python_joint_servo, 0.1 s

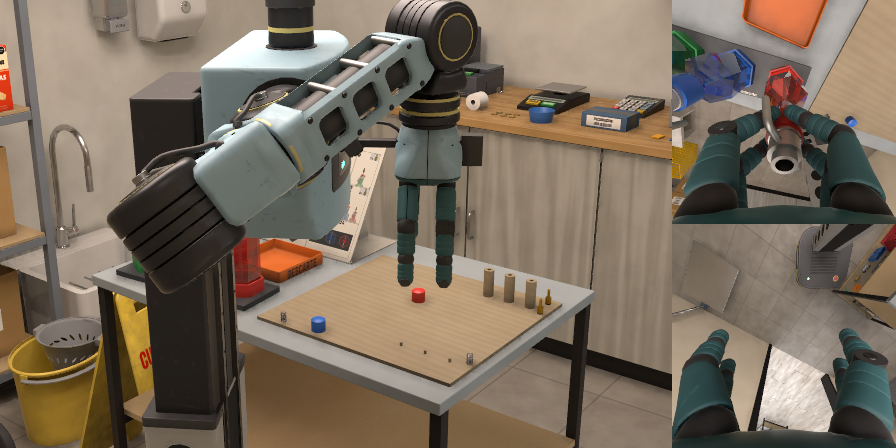R joints 108 104 -70 142 -62 115 134, 240 -339 487, 0 0 -100, 0 100 0, 112, tips 19 -66 131, 19 66 131, -19 66 131, -19 -66 131. L joints -45 16 107 82 39 -109 70, -176 621 241, -2 -4 -100, 98 -21 -1, 3, tips 20 8 128, 19 -11 129, -19 -14 130, -19 15 131. Torso joints 860. Base. Camera 257 -1265 839, -11 94 -33, 99 11 -1
right.servo_j([1.877, 1.813, -1.226, 2.480, -1.078, 2.009, 2.338])
right.gripper.move(0.112)
right.move_thumb(0.019, -0.066, 0.131)
right.move_index(0.019, 0.066, 0.131)
right.move_middle(-0.019, 0.066, 0.131)
right.move_ring(-0.019, -0.066, 0.131)
left.servo_j([-0.789, 0.278, 1.865, 1.425, 0.685, -1.905, 1.227])
left.gripper.move(0.003)
left.move_thumb(0.020, 0.008, 0.128)
left.move_index(0.019, -0.011, 0.129)
left.move_middle(-0.019, -0.014, 0.130)
left.move_ring(-0.019, 0.015, 0.131)
torso.move(0.860)
base.move(0.000, 0.000, 0.000)

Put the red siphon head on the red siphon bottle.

left.servo_j([-0.780, 0.270, 1.857, 1.423, 0.680, -1.890, 1.224])
left.gripper.move(0.000)
left.move_thumb(0.018, -0.013, 0.114)
left.move_index(0.019, 0.027, 0.099)
left.move_middle(-0.019, 0.027, 0.099)
left.move_ring(-0.019, -0.027, 0.099)
